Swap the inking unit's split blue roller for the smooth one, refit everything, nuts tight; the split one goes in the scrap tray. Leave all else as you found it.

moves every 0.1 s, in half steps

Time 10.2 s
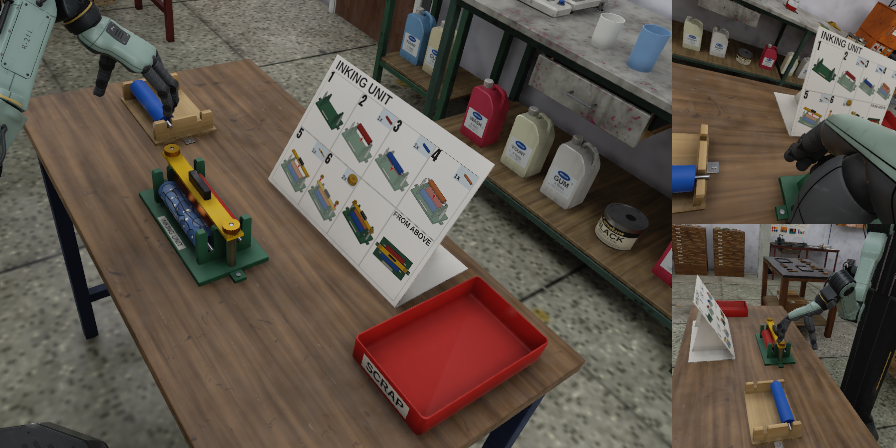C541 R420654510495599512600505498115t519487648i527625649m505626650r484626645e379641427

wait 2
Ri501500500m501500500r500488501
Ri502500500m502500500r500451492
Ri503500500m502500500r502429465
Rm502500500r503439437
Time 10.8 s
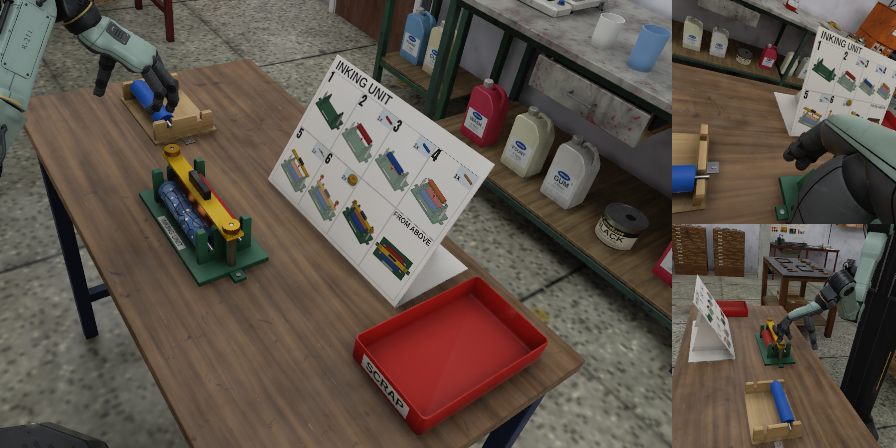C541 R420654510495599512600505498115t519487648i529625649m507626650r483578637e379641427

Rr503470444
Rr501494468
hold
hold
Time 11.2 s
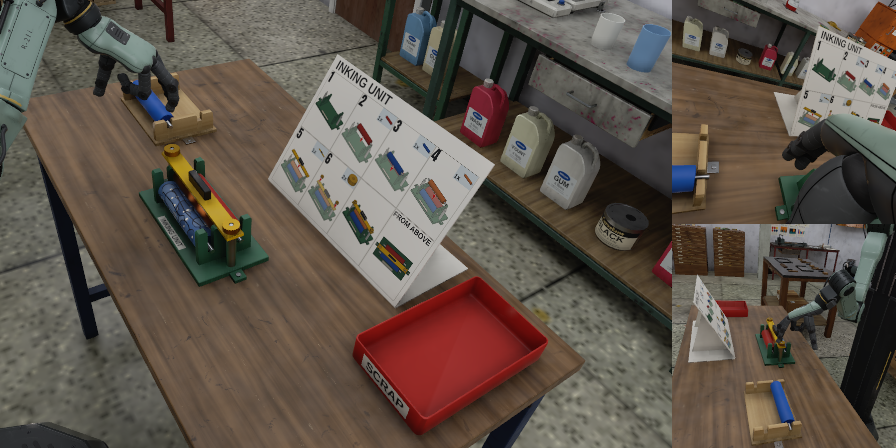C541 R420654510495599512600505498115t519487647i530625649m508626650r486548581e379641427

B500500503
B499500510
B499500519
B498500528
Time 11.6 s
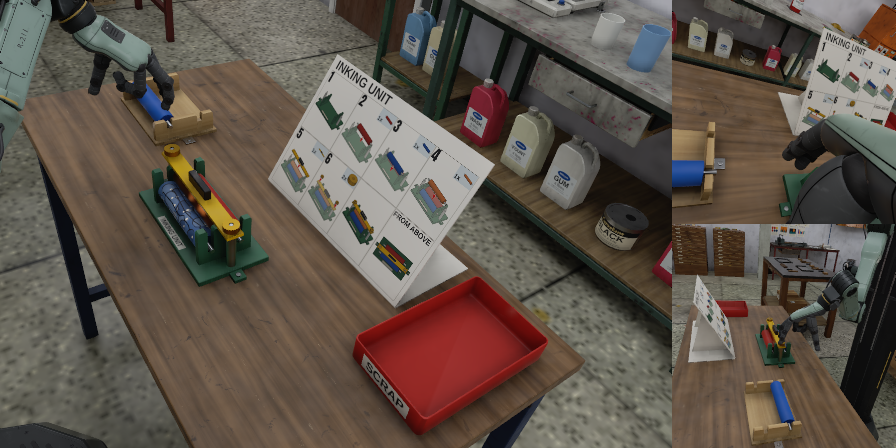C541 R416654511495599512600505501115t519487647i530625649m508626650r486548580e377641427

R498500502 B498500537
B497500545
B497500552
R498500500 B496500557
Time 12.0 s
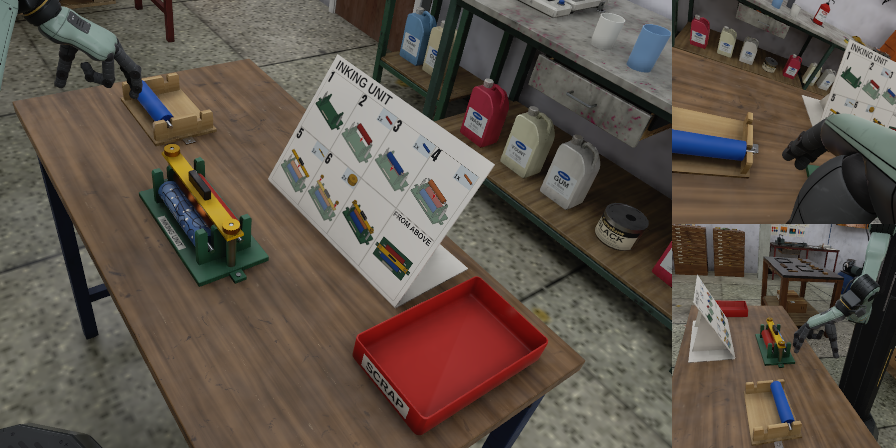C541 R397654517493599511599505514115t519487647i530625649m508626650r486548580e369641429

B496500561
B496500563
B496500564
B496500563
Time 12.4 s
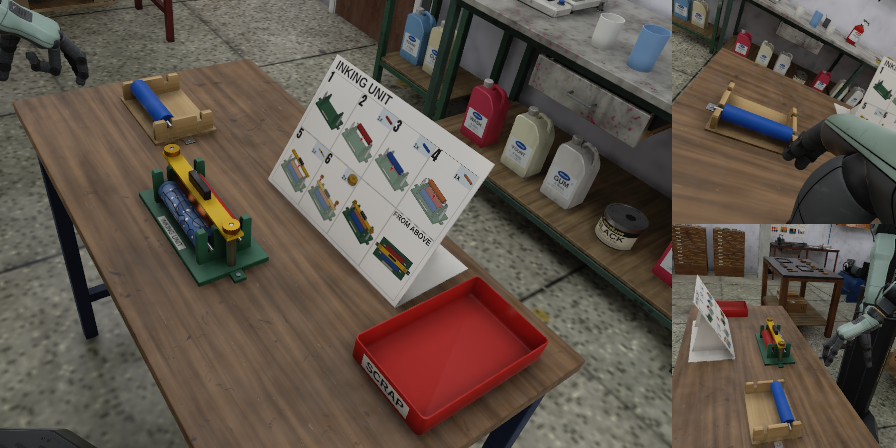C541 R368654521491599509594505533115t519487647i530625649m508626650r486548580e358641429

B496500562
B497500559
B497500554
B497500548
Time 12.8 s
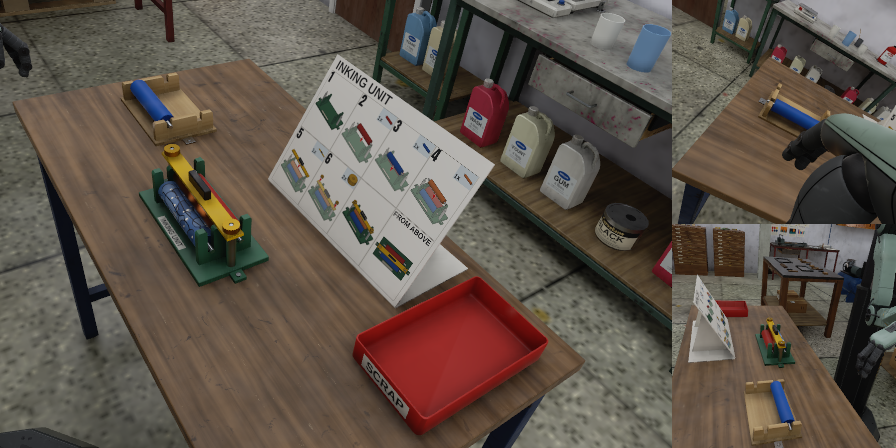C541 R341654519490599508587505549115t519487647i530625649m508626650r486548580e348641427

B497500541
B498500533
B498500523
R502500500 B499500514
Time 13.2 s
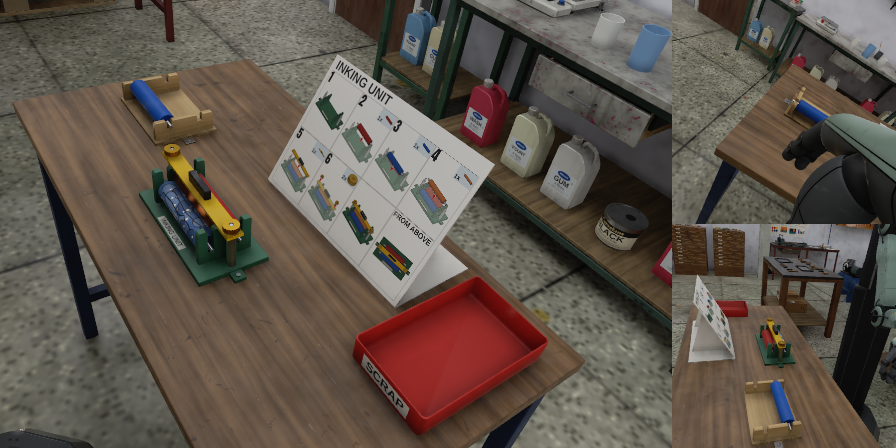C541 R326654516489599507581505558115t519487647i530625649m508626650r486548580e342641425

R504500501
hold
hold
hold
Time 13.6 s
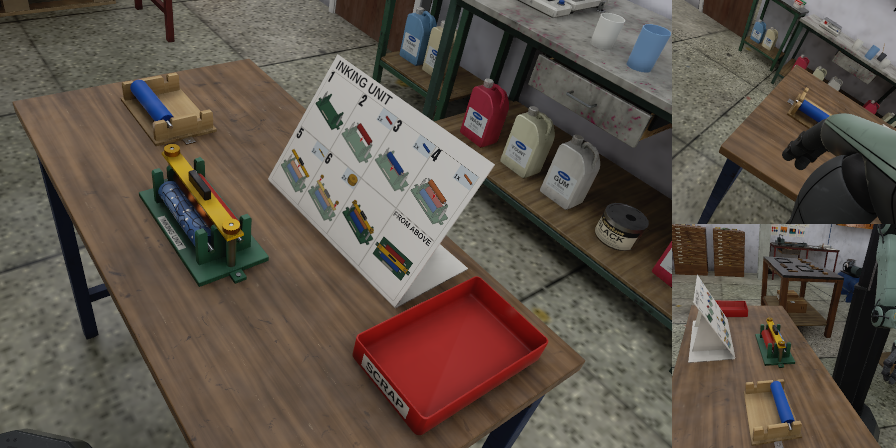C541 R325654516489599506581505559115t519487647i530625649m508626650r486548580e342641425

hold
R522498501500498498500t500502501i500495501m500498500
R547496502503498496500t500505501i500492501m500494500
R575494503503498496500t500509501i500490500m500491500
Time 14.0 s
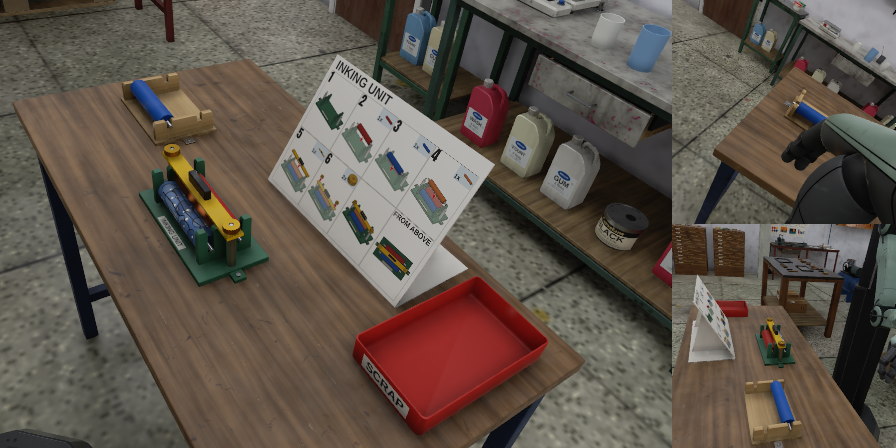C541 R330654516490599507580504559114t520488648i530620650m508624650r486548580e344642424

R596492502503496495500t500511501i500490500m500490500
R613492499506494491500t500510501i500490500m500489500
R619492496506494491500i500490500m500489500
R622490491506494491500t500504499i500489500m500489500
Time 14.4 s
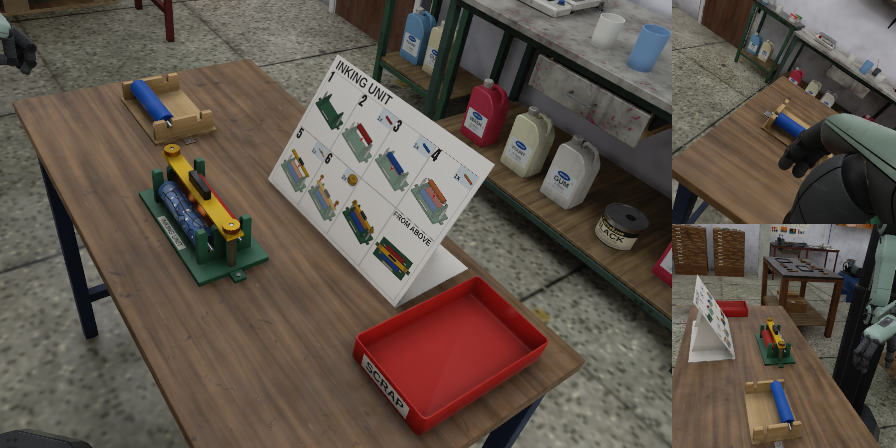C541 R354652516495599510578498563088t520502651i530607650m508610650r486548580e352644419

R620490484506494489500t500502498i500489500m500489500
R621490478504494489500t500506499i500489500m500489500
R620490474504494489500t500508500i500489500m500489500
R619490468504494489500t500510500i500489500m500489500
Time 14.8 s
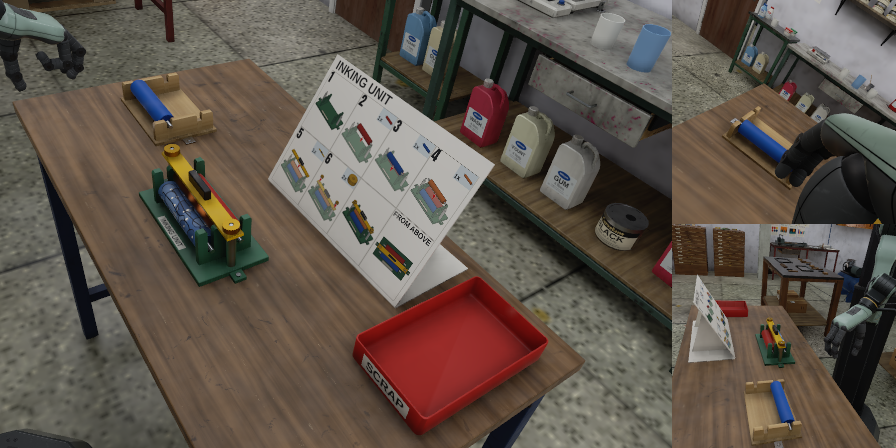C541 R381650512501599513574491567069t520507649i530593650m508596650r486548580e359646411

R618490463504494489500t500511500i500495500m500489500
R617490459504496489500t500510500i500495500m500495500
R614492452502496488500t500510500m500495500
R609492449502494488500t500510500
